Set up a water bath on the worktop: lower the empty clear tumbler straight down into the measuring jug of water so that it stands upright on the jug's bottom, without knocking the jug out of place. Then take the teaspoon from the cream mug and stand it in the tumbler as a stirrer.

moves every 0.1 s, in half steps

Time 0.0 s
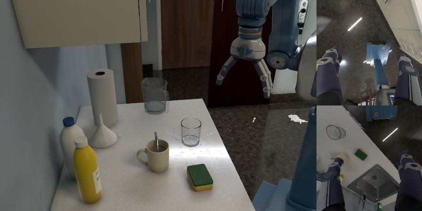C529 R560592442500600500582500442126t500425646i512574647m488574647e610528513 L652601377500600500418500558126t500575645i512426647m488426647e701528447

R504500504 L504500504
R502492504 L502492504
R502480504e470508458 L502480504e472508460
R502464504e470490460 L502464504e472490460
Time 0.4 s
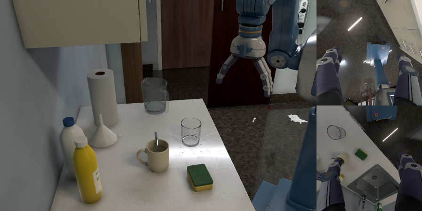C529 R560590442500600500582500442126t500425646i512574647m488574647e610527513 L652599377500600500418500558126t500575645i512426647m488426647e702527447

R504448504e472478458 L502448504e472478460
R504442506e472480458 L504442504e472478460
R504446504e470480458 L504446504e472480460
R504452504e470482458 L504452504e472480460
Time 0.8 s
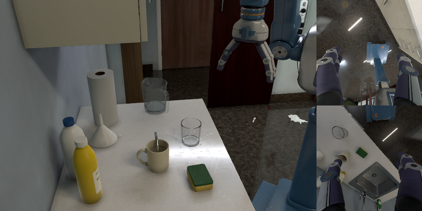C529 R560579442500600500582500442126t500425646i512574647m488574647e610517513 L652588377500600500418500558126t500575645i512426647m488426647e702518447

R502458504e470482458 L502458504e470482460
R502456504e470482458 L502456504e470482458
R502460504e470482456 L502460504e470482458
R504472504e470488456 L502472504e470488456
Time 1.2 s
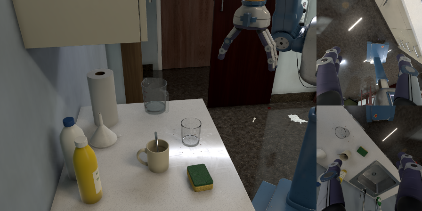C529 R560571442500600500582500442126t500425646i512574647m488574647e610508513 L652580377500600500418500558126t500575645i512426647m488426647e702509448

hold
hold
hold
hold
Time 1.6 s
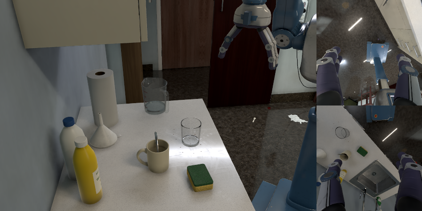C529 R560570442500600500582500442126t500425646i512574647m488574647e610506513 L652579377500600500418500558126t500575645i512426647m488426647e702506447

hold
R500506510t500510500i500490500m500490500
R496516514500502500500t500512500i500488500m500488500
R488534524502504498500t500511500i500489500m500489500
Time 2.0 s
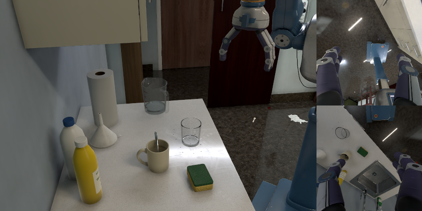C529 R559573443501600500581500442111t500435646i512563647m488563647e610506514 L652579377500600500418500558126t500575645i512426647m488426647e702506447

R478552532504506496500t500508499i500490499m500490499
R470570542506508494500t500507500i500489500m500489500 L502498504
R466578548506508494500t500506500i500489500m500489500
R466586552506510494500t500506500i500488500m500488500
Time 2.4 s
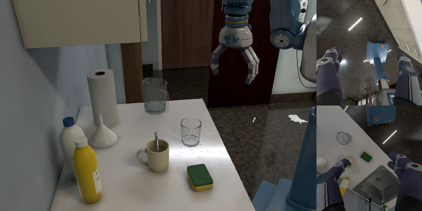C529 R554586450505600504579499438093t500442646i512553647m488553647e601507517 L652579377500600500418500558126t500575645i512426647m488426647e702506447

R466586552508510496500t500507500i500489500m500489500
R466584550508510496500t500508500i500489500m500489500
R466584550508510494500t500508500i500488500m500488500
R464586552508510494500t500508500i500488500m500488500
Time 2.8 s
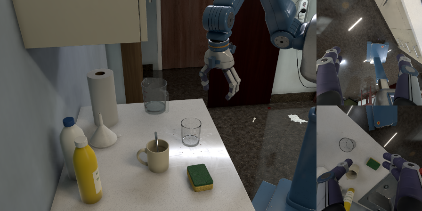C529 R546606461511599509573498432069t500452646i512538647m488538647e588513520 L652579377500600500418500558126t500575645i512426647m488426647e702506447

R464586552506510496500t500509500i500488500m500488500
R464586554506510496500t500509500i500495500m500495500
R466584554508508496500t500511500i500494500m500494500
R466584554508510496500t500512500i500496500m500496500
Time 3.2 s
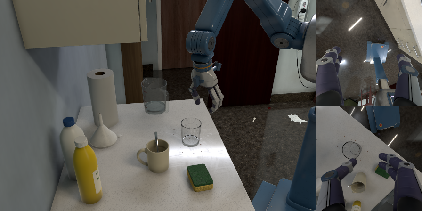C529 R538624470515598513569499428049t500463646i512529647m488529647e575522523 L652579377500600500418500558126t500575645i512426647m488426647e702506447

R466582554508510496500t500508500i500499500m500499500
R470574550508508496500t500507498i500492498m500492498
R474562542506506496500t500505500i500499500m500499500
R484540532504506498500t500508498i500494499m500494499
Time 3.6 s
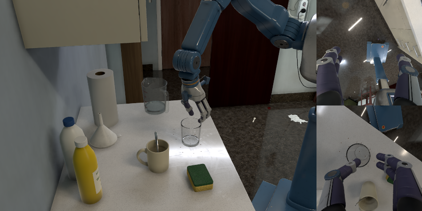C529 R532638478519597516565499424036t500471645i512524646m488524646e565533524 L652579377500600500418500558126t500575645i512426647m488426647e702506447

R492522522t500501501i500502501m500502501
R498508514
R502500510
Rt500499500
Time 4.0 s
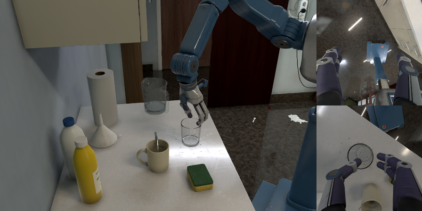C529 R531642480520597516564500423036t500473646i512526647m488526647e563535525 L652579377500600500418500558126t500575645i512426647m488426647e702506447

hold
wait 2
R502496510
R504494512
hold
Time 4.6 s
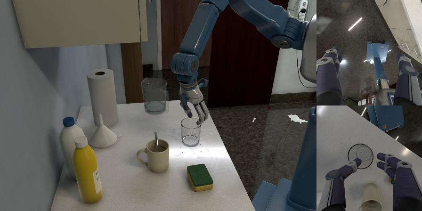C529 R531642480520597516564500424036t500473646i512526647m488526647e563535525 L652579377500600500418500558126t500575645i512426647m488426647e702506447

hold
hold
R500508508502502500500
R500522508
R500536508
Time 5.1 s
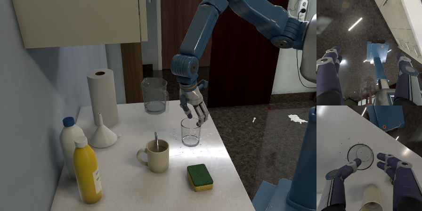C529 R531644480520597517564500423036t500473646i512526647m488526647e563536524 L652579377500600500418500558126t500575645i512426647m488426647e702506447

R500544508
R502546512
R506540514
R508532516
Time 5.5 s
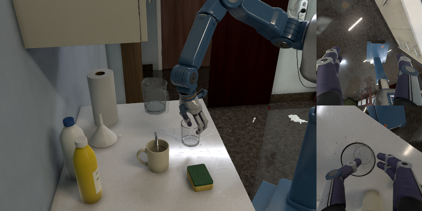C529 R531653480520597517564500423036t500473646i512526647m488526647e561540521 L652579377500600500418500558126t500575645i512426647m488426647e702506447

R508524514
R506512512
hold
hold
Rt500501500
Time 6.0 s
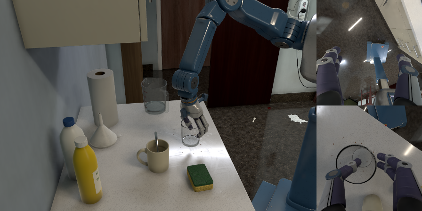C529 R532657481520597517564500423036t500473646i512526647m488526647e560542520 L652579377500600500418500558126t500575645i512426647m488426647e702506447

Rt500510502i500498502m500498502
Rt500530501i500496506m500496506
Rt500549494i500488507m500488507
Rt500554486i500483505m500483505
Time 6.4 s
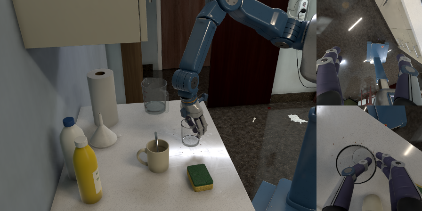C529 R532657481520597517564500423000t500506647i512521654m488522654e560542520 L652579377500600500418500558126t500575645i512426647m488426647e702506447

Rt500540484i500487503m500487503
Ri500489500m500488500
Rt500525484i500486499
Rt500527482m500484498
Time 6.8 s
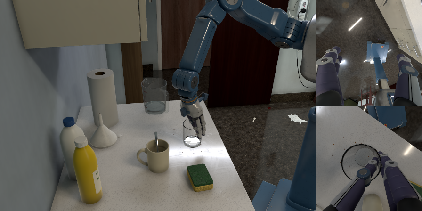C529 R532656481520597516564500423000t500515647i512527658m488527657e560542520 L652579377500600500418500558126t500575645i512426647m488426647e702506447

Rt500529480i500483498m500482498
Rt500531477i500480497m500480497
Rt500532476i500477497m500477497
Rt500535472i500475496m500475496
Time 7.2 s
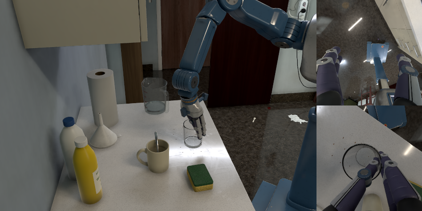C529 R532657481520597516564500423000t500517646i512528658m488528658e560542520 L652579377500600500418500558126t500575645i512426647m488426647e702506447

Rt500536470i500472496m500472496
Rt500538467i500470495m500470495
Ri500467494m500469495
R502502510502502498500t500539465m500466493
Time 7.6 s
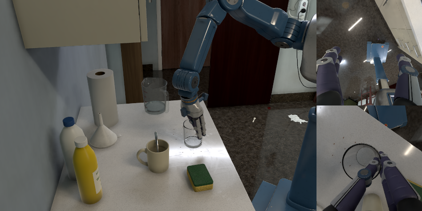C529 R532656481519597517564501423000t500517646i512528658m488528658e560542520 L652579377500600500418500558126t500575645i512426647m488426647e702506447

Ri500465493m500463492
Rt500540463i500463492m500461491
Rt500541463i500460491m500459490
Rt500541461i500458490m500457489
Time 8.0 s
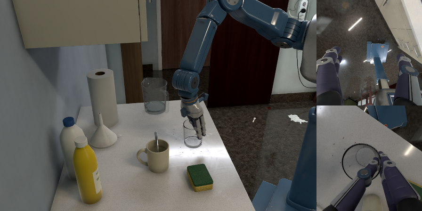C529 R532656481520597517564501423000t500516646i512528658m488527658e560542520 L652579377500600500418500558126t500575645i512426647m488426647e702506447

Ri500456489m500455488
Rt500542460i500455488m500454487
Ri500454487m500452485
Rt500544458i500452485m500450484
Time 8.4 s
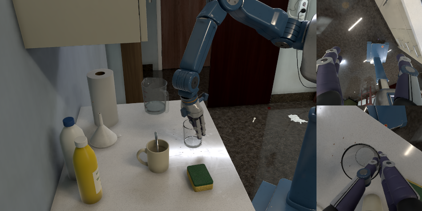C529 R532656481520597517564501423000t500515647i512526658m488526658e560542520 L653579377500600500418500558126t500575645i512426647m488426647e702506447

Ri500451485m500449482
Rt500544457m500447481
Ri500451484m500446480
Ri500451483m500446480
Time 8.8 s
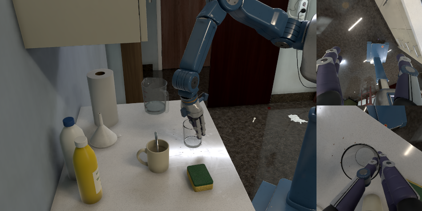C529 R532656481520597517564500423000t500514647i512525658m488525658e560542520 L652579377500600500418500558126t500575645i512426647m488426647e702506447

Ri500450483
Rt500545456i500449482
Rt500545457i500448481
Rt500545456
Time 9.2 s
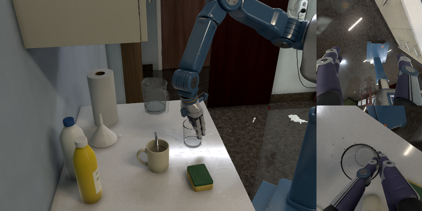C529 R532656481520597517564500423000t500514647i512524658m488525658e560542520 L652579377500600500418500558126t500575645i512426647m488426647e702506447

Rt500545457
hold
hold
hold
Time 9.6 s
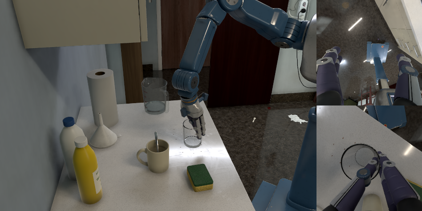C529 R532657481520597517564500423000t500514647i512524658m488525658e560542520 L652579377500600500418500558126t500575645i512426647m488426647e702506447

hold
hold
hold
Rt500545456
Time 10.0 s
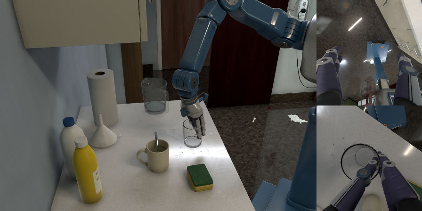C529 R532657481520597517564500423000t500514647i512524658m488525658e560542520 L652579377500600500418500558126t500575645i512426647m488426647e702506447

Rt500545457
R500496510
R500488510
R502472512t500545456
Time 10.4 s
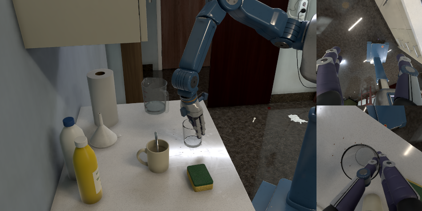C529 R532656481520596517564500423000t500514647i512524658m488525658e560542520 L652579377500600500418500558126t500575645i512426647m488426647e702506447

R506454518502500500500t500545457i500449481
R510438530504498500500
R520432554508494498500
R526428574512490496500i500449481
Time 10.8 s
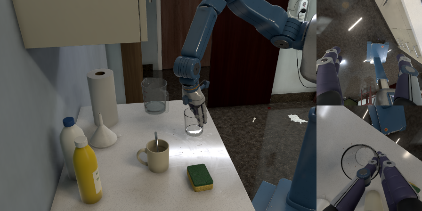C529 R535644487520596520567501425000t500514647i512524658m488525658e562536529 L652579377500600500418500558126t500575645i512426647m488426647e702506447

R528426586516490494500
R528424590518490494500
R532424590518488494500
R530424592518488494500
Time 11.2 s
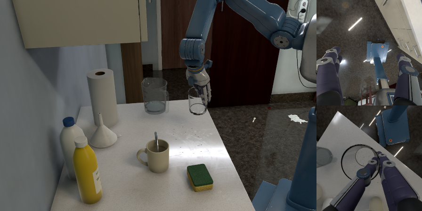C529 R540630503521593531573506432000t500514647i512524658m488525658e563534549 L652579377500600500418500558126t500575645i512426647m488426647e702506447

R520424596518488494500
R502430600520486494500
R476444600520486492500
R450460594520486492500t500545456
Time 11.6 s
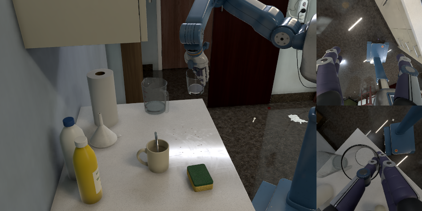C529 R537618520520588543580511441000t500514647i512524658m488525658e563543568 L652579377500600500418500558126t500575645i512426647m488426647e702506447

R426474582520488492500t500545457
R416486570520488494500
R408492566518488496500
R410492562516488496500t500545456
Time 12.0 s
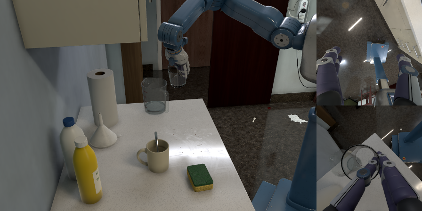C529 R518616532519582555585514450000t500514647i512524658m488525658e561545565 L652579377500600500418500558126t500575645i512426647m488426647e702506447

R410492560516488498500t500545457
R412494558516486498500
R422494550514488498500
R440492540510490498500t500545456
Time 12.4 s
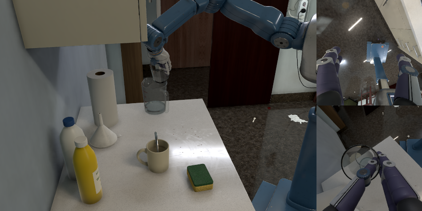C529 R502616540517576562589515457000t500514647i512524658m488525658e557545554 L652579377500600500418500558126t500575645i512426647m488426647e702506447

R460492530508492500500t500545457
R480492522
R496492516504498502500i500448480
Rt500545456
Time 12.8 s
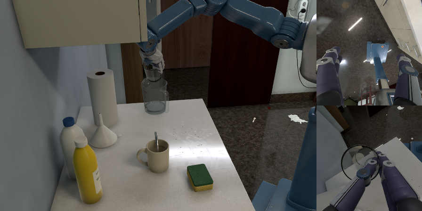C529 R495616543515574565591516461000t500514647i512524658m488525658e556547549 L652579377500600500418500558126t500575645i512426647m488426647e702506447

Rt500545457
R510494510t500545456
Rt500545457
Rt500545456
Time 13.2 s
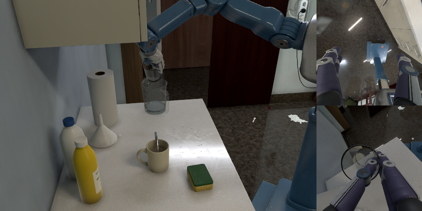C529 R495616543515574566591517461000t500514647i512524658m488525658e556547548 L652579377500600500418500558126t500575645i512426647m488426647e702506447

Rt500545457
Rt500545456
Rt500545457
Rt500545456
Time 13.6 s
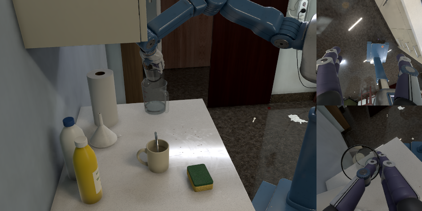C529 R495616543515574566591517461000t500514647i512524658m488525658e556547548 L652579377500600500418500558126t500575645i512426647m488426647e702506447

Rt500545457
Rt500545456
Rt500545457
Rt500545456
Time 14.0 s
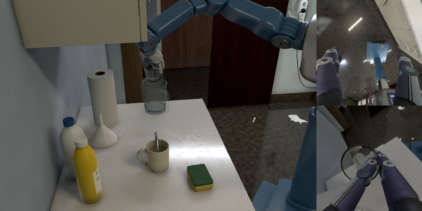C529 R495616543515574566591517461000t500514647i512524658m488525658e556547548 L652579377500600500418500558126t500575645i512426647m488426647e702506447

Rt500545457
Rt500545456
Rt500545457
Rt500545456
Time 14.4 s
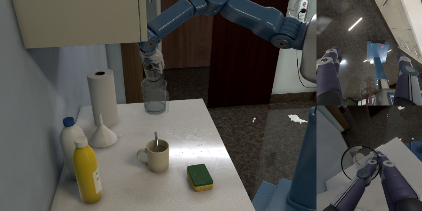C529 R495616543515574566591517461000t500514647i512524658m488525658e556547548 L652579377500600500418500558126t500575645i512426647m488426647e702506447

Rt500545457
Rt500545456
Rt500545457
Rt500545456
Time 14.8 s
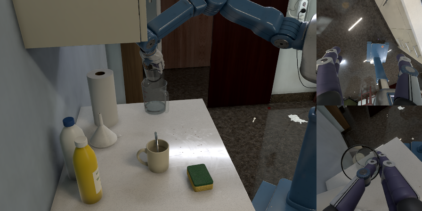C529 R495616543515574566591517461000t500514647i512524658m488525658e556547548 L652579377500600500418500558126t500575645i512426647m488426647e702506447

Rt500545457
Rt500545456
Rt500545457
Rt500545456
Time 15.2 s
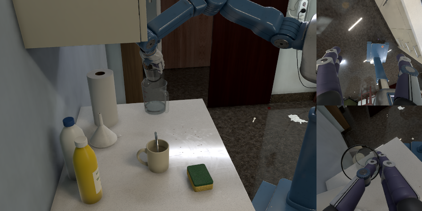C529 R495616543515574566591517461000t500514647i512524658m488525658e556547548 L652579377500600500418500558126t500575645i512426647m488426647e702506447

Rt500545457
Rt500545456
Rt500545457
Rt500545456
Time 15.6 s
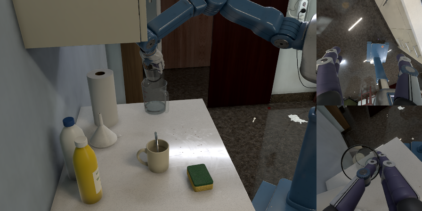C529 R495616543515574566591517461000t500514647i512524658m488525658e556547548 L652579377500600500418500558126t500575645i512426647m488426647e702506447

Rt500545457
Rt500545456
Rt500545457
Rt500545456
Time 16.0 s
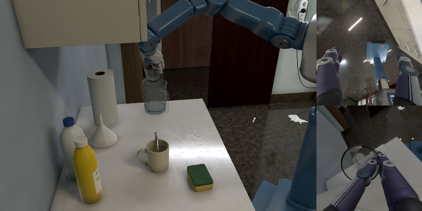C529 R495616543515574566591517461000t500514647i512524658m488525658e556547548 L652579377500600500418500558126t500575645i512426647m488426647e702506447

Rt500545457
Rt500545456
Rt500545457
Rt500545456
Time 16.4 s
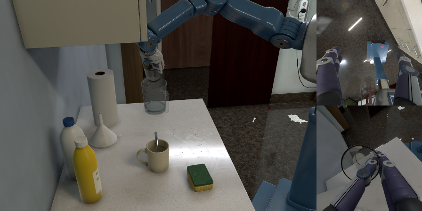C529 R495616543515574566591517461000t500514647i512524658m488525658e556547548 L652579377500600500418500558126t500575645i512426647m488426647e702506447

Rt500545457
R510494510500502500500t500545456
R510496512498504502500t500545457
R510500512494508504500t500545456
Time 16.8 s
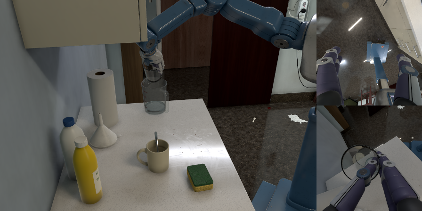C529 R495616543515575565590517460000t500514647i512524658m488525658e556547549 L652579377500600500418500558126t500575645i512426647m488426647e702506447

R510504512492510506500t500545457
R510504512490512508500t500545456
R510506512490512508500t500545457
R510506514490512508500t500545456
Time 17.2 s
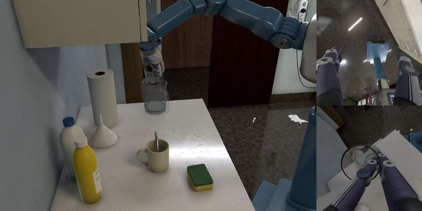C529 R495619543515580558586518452000t500514647i512524658m488525658e556548552 L652579377500600500418500558126t500575645i512426647m488426647e702506447

R510506514488512506500t500545457
R510506518488512506500t500545456
R510506520488512504500t500545457
R512508522486512504500t500545456
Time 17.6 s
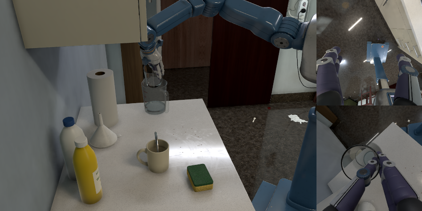C529 R494622544516586549581516444000t500514647i512524658m488525658e556550558 L652579377500600500418500558126t500575645i512426647m488426647e702506447

R512508522486510504500t500545457
R512508522488510504500t500545456
R512508522488512502500t500545457
R512510522486514502500t500545456
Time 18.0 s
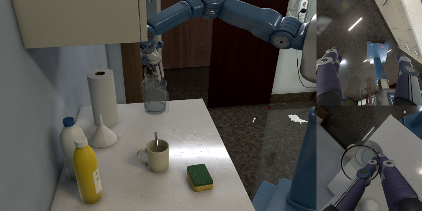C529 R494626546517591539577512437000t500514647i512524658m488525658e557554564 L652579377500600500418500558126t500575645i512426647m488426647e702506447

R514510524486514502500t500545457
R514512524488514504500t500545456
R514512524488516502500t500545457
R514514524488518502500t500545456
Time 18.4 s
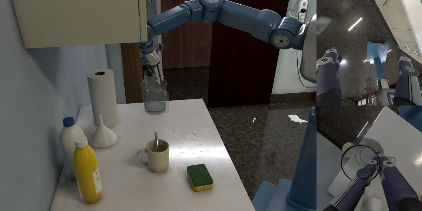C529 R494630547519594527569507428000t500514647i512524658m488525658e557559570 L652579377500600500418500558126t500575645i512426647m488426647e702506447

R514516522490518502500t500545457
R514518522492518502500t500545456
R516520520492518500500t500545457
R518524520492520500500t500545456
